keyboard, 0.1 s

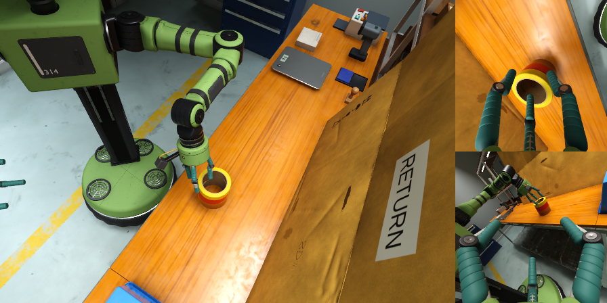R -449 616 269, 97 7 22, 22 -2 -97, 102. L -10 700 341, 15 94 -31, -80 30 52, 60. Camera 838, 9 84 54, 99 -11 0

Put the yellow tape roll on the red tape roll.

L> a7 r14 w13 z10
